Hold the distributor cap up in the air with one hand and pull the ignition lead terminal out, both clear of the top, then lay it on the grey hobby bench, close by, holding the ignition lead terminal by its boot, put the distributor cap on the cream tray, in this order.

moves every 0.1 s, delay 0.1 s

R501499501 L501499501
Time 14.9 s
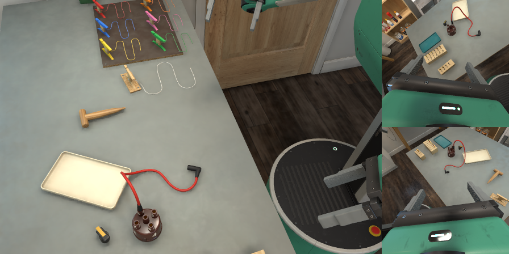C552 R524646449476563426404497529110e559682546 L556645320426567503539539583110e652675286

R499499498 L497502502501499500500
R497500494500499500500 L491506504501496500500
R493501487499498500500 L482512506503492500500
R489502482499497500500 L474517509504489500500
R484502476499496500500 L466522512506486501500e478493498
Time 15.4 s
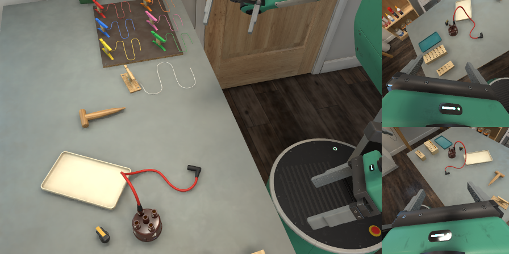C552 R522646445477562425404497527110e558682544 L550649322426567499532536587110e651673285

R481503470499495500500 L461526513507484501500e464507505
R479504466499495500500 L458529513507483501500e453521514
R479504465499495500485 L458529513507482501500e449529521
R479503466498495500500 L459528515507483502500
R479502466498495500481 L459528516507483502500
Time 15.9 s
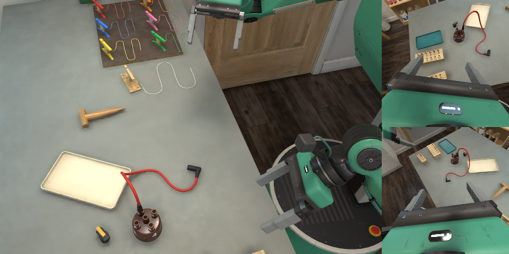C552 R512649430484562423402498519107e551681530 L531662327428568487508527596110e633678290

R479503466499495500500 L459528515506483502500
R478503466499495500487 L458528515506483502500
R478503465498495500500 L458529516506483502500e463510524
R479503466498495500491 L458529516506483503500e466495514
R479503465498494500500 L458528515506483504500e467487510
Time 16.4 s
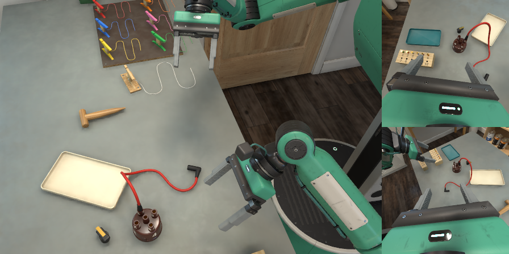C552 R499651410493560420400500508066e546677514 L507679335433568472475514596110e612689304

R478502466499495500500 L459529515505484504500e466486512
R480502467499495500500 L459528516504485505500e466485514
R482502471499496500500 L460527516504486506500e466486516
R484502475498496500500 L464524515502488507500e468481513
R487502480 L470519513500491508500e471471507
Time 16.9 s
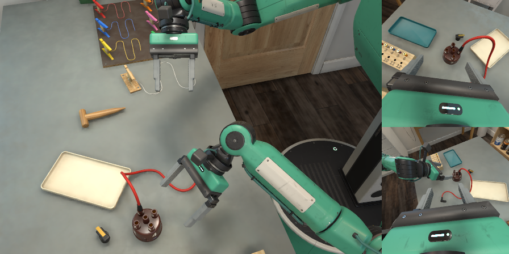C552 R488653393501558419400500499066e542670497 L486695342436565459449504586110e595682311

R491500485499498501500 L478513510498494508500e477469502
R495499490 L487507507498497506500e483474501
R497499494500499500500 L494503504499499503500e490484501
hold
hold
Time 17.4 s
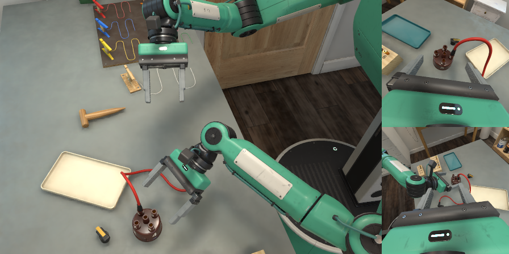C552 R484654386504558418400500495066e541665489 L477700345434558453442500581110e585670312

hold
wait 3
R502498503 L502498502
hold
hold
L501498501
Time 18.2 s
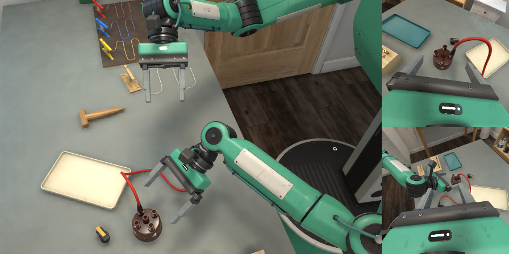C552 R484654387504558418400500495066e541665489 L478700346434558453442500582110e585669312

hold
L500499501
L498504499
L494510495499499501500e496498503
L489518491e493495504
L485523488499498501500e492495506
L486525489e492499508
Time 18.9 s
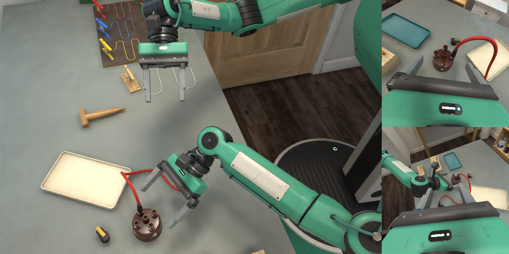C552 R484654387504558418400500495066e541665489 L476703344434557452441500581110e584668313

L487522490e492500508
L490517492e494501507
L494511495e495501506
L498505499
hold
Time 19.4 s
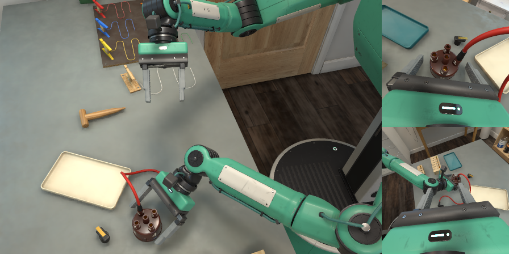C552 R484654387504558418400500495066e541665489 L468714338434557451440500580110e581668315

hold
L501499501500500500460
L501499501500500500460
L501498501500500500460
L501498501500500500460
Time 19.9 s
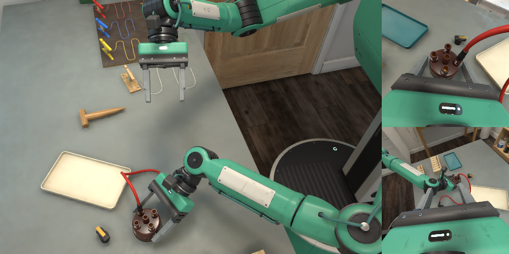C552 R484654387504558418400500495066e541665489 L468716338434557451440500580076e581668316

L500498501500500500490
L500498501500500501490
L501498501500500501490
hold
hold
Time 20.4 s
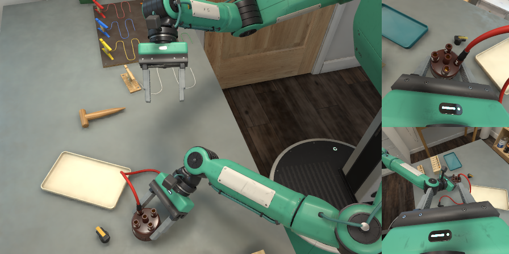C552 R484654387504558418400500495066e541665489 L468715338434557451440500580073e581668315

hold
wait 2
L501490502e496491500
L501482503500502500500e495481496
L503475507502507501500e500480490
L506474512503511502500
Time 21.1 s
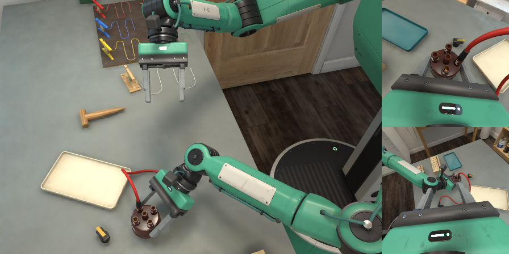C552 R484654387504558418400500495066e541665489 L468711339433557452442500581073e581664314

L507477516504515502500
L508482519505518503500
L508485520505519503500
L509486521505519503500
R501502499 L509486521505519503500
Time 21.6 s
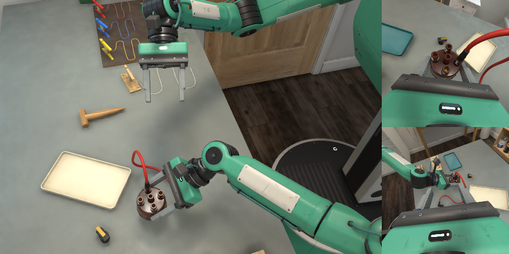C552 R484654387504558418400500495066e541665489 L471703346421557475465492593073e588659305

R502506496 L509485521505519503500
R503511491 L509485520505519503500
R502514489 L510485520506519503500
R502516487 L510486520506518503500
R503517486 L510487520505518503500
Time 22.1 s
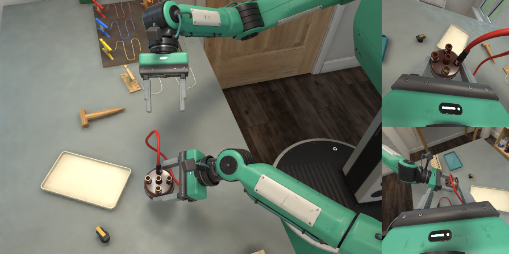C552 R484659383504558418400500495066e542667487 L476695357416553511501481598073e596655297

R503516487 L510488518504516503500
R502513490 L508489515503513502500
R502509494 L506492511503509502500
R502505496 L504494507502507501500
R502502498 L503497504
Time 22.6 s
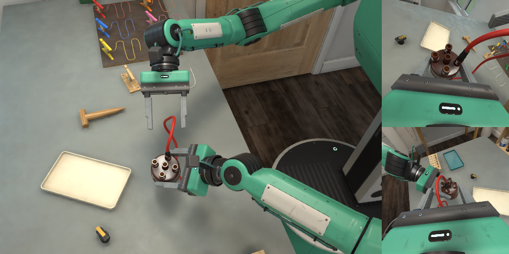C552 R485666377504558418400500495066e543669483 L480691364419548534524475594073e600650294

L502497502
hold
hold
R501503498500500500488
R502508493500500500469
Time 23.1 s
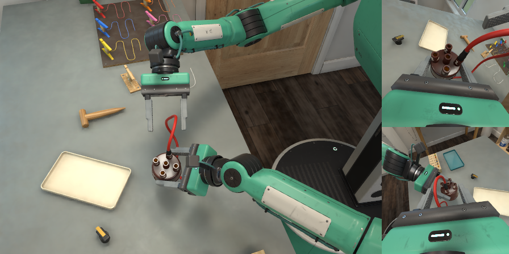C552 R485667376504558418400500495066e544669482 L480690365420548536526475593073e600649294

R503513487
R503516485499500500491e506505484
R503516485
R503513487
R501508490
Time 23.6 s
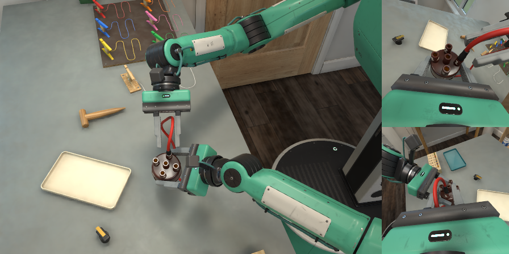C552 R486674369505557418400501495032e546671477 L480690365420548536526475593073e600649294

R502506493
R501503497
R501501500
hold
R502498501500500501468
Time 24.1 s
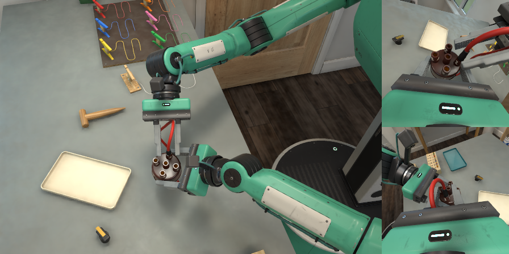C552 R486677366504557418400501495032e547671474 L480690365420548536526475593073e600649294

hold
R501499501
hold
hold
hold
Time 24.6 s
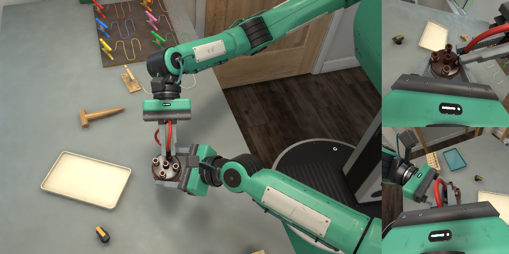C552 R486677366504557418400500495011e547672474 L480690365420548536526475593073e600649294

hold
R501497500 L501499501499500501500
R501495500 L501500501498500501500
R502492499 L502501502497500501500
R502490499 L502503502496500501500
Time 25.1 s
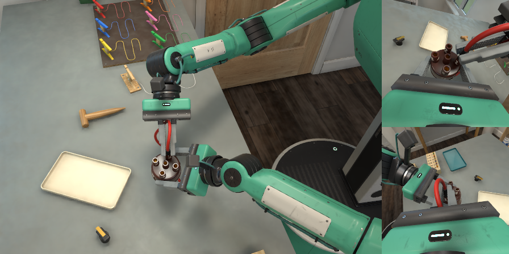C552 R486677365504557418400500495011e546671474 L480690365420548535526476593073e600649294

R502488498 L502505502495500501500
R502487497499500500500 L502507502495500500500
R502487497 L502509503495500499500
R502487498
R503487498498500500500
